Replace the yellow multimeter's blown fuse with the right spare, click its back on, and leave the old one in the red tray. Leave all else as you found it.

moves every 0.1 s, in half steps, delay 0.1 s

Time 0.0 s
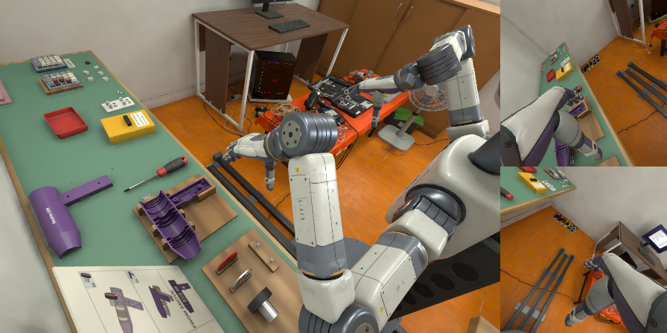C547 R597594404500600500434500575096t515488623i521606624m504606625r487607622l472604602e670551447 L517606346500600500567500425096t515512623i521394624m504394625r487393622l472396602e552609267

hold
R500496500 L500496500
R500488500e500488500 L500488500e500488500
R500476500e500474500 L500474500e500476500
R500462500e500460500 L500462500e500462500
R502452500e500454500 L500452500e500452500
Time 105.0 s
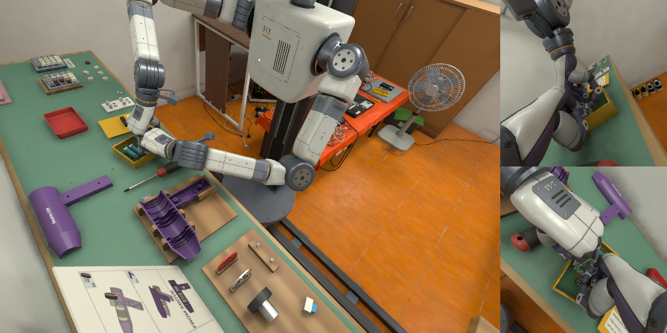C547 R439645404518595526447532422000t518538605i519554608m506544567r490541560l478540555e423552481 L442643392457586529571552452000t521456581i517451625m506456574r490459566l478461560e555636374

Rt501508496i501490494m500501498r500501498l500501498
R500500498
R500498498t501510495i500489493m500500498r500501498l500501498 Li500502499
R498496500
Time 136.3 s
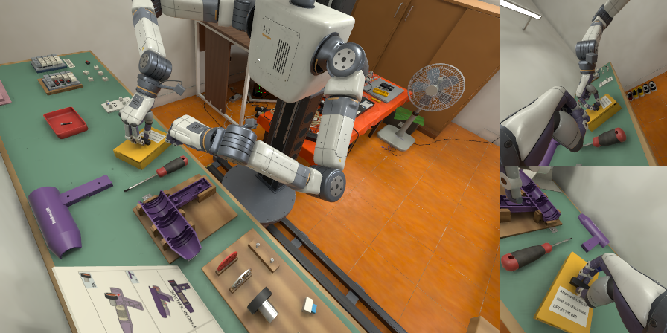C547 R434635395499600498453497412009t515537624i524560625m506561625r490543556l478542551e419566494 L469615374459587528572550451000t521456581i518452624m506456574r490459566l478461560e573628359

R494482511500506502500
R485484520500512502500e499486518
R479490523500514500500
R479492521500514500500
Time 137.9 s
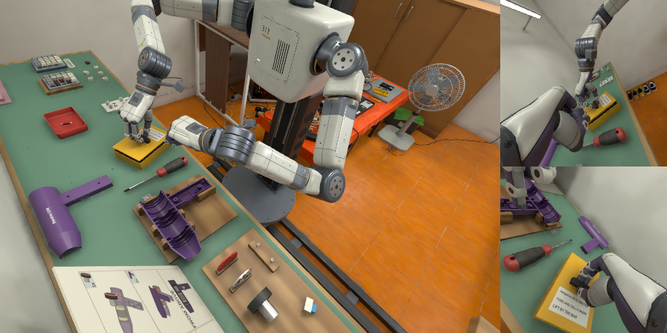C547 R434633395498600497455497411009t514537624i523560625m506560625r490543556l478542551e419564495 L469615373459587528572550451000t521456581i518452624m506456574r490459566l478461560e573627359

R500514500
R500510500
hold
hold
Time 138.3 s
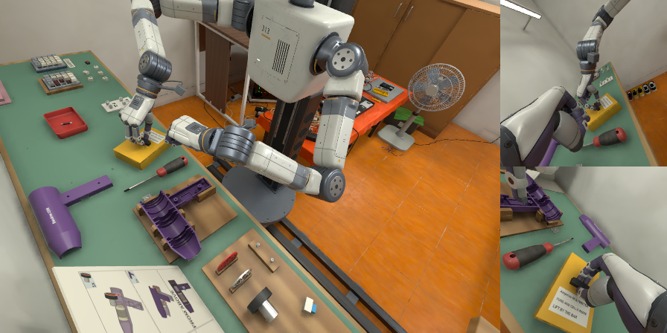C547 R434636395498600497455497411009t514537624i523560625m506560625r490543556l478542551e419566495 L469615373459587528572550451000t521456581i518452624m506456574r490459566l478461560e573627359

R500508500
R500514500e499500496
R500522500
R500528500
R500534500
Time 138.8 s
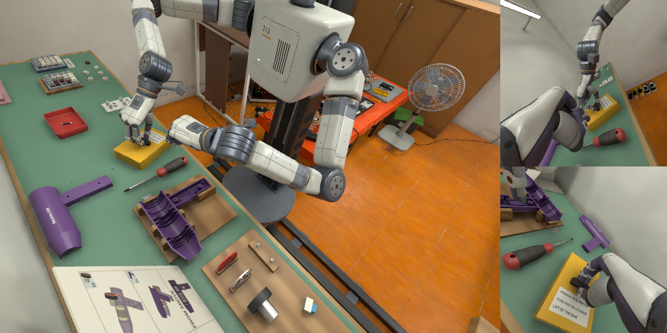C547 R434636395498600496455496411008t514537624i523560625m506560625r490543556l478542551e419566494 L469615374459587528572550451000t521456581i518452624m506456574r490459566l478461560e573627359

R500540500
R500546500
R498552500
hold
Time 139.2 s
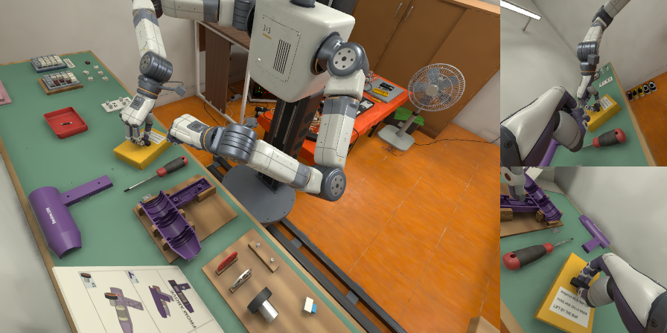C547 R434636395498600496455495411008t513537623i523560625m506561625r490543556l478542551e419566494 L469615374458587528572550451000t521456581i518452624m506456574r490459566l478461560e573627359

R498552500
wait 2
R498528502
R498506502
R498496500
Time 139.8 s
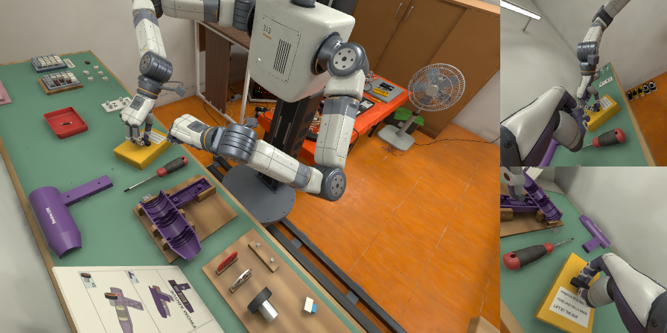C547 R434636395498600496455496411008t514538623i523561625m506561625r490543556l478542551e419566494 L470615374458587528572550451000t521456581i518452624m506456574r490459566l478461560e573628359

R500490500
R502484500
R502480500
hold
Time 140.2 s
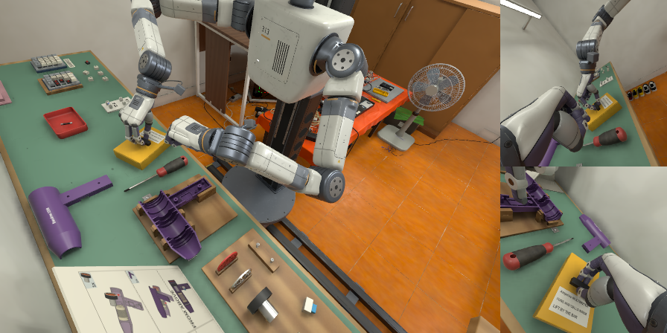C547 R434635395499600497455497411009t514537624i523560625m506561625r490543556l478542551e419566495 L469615373459587528572550451000t521456581i518452624m506456574r490459566l478461560e572628359

hold
hold
hold
R490498514500506500500e499490510
R477496526500514500500
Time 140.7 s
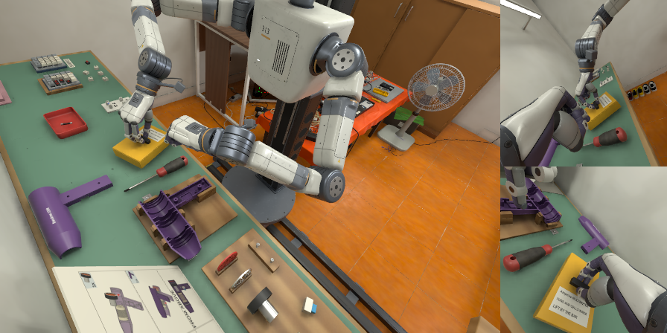C547 R434634395498600497455497411009t514537624i523560625m506561625r490543556l478542551e419565495 L469615373459587528572550451000t521456581i518452624m506456574r490459566l478461560e572627359

R462496544500526500500
R455496555500532500500
R448496562500538500500
R446494562500538500500
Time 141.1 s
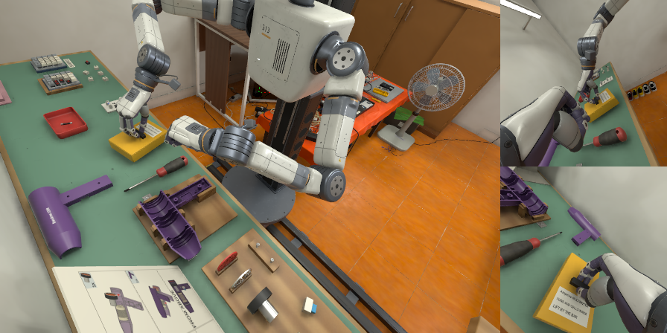C547 R428633402498600498443497418009t514537624i523560625m506561625r490543556l478542551e419564501 L469615373459587528572550451000t521456581i518452624m506456574r490459566l478461560e573627359

R448496560500538500500e505498546 Le500500498
R452498558500534500500e504494544
R460502546500528500500
R471508535500520500500
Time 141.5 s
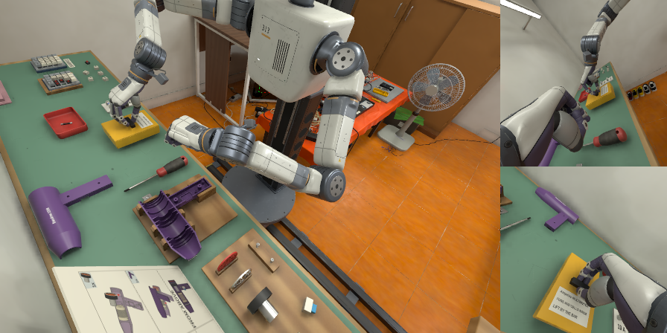C547 R418633414498600498424497435009t514537624i523560625m506561625r490543556l478542551e420564511 L469615373459587528572550451000t521456581i518452624m506456574r490459566l478461560e573627359

R484514518500512500500
R495516507
hold
hold
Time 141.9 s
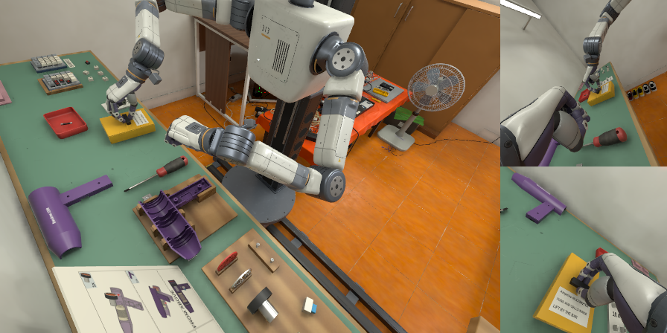C547 R414635418498600498418497442009t514537624i523560625m506561625r490543556l478542551e420566514 L469615373459587528572550451000t521456581i518452624m506456574r490459566l478461560e573627359

hold
hold
R500500500t502513495i499494498m500494498
Rt499500500i500499500m500499500
Rt500498500i500502500m500502500
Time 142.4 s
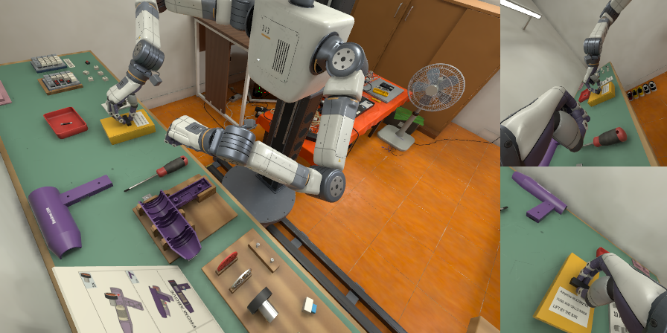C547 R414636418498600498418497442009t514537624i523561625m506561625r490543556l478542551e420566513 L469615373459587528572550451000t521456581i518452624m506456574r490459566l478461560e573627359

Rt500496500i500504500m500504500
Rt500496500i500505500m500505500
Ri500503500m500503500
Rt501496500i500501500m500501500r500499502l500499501
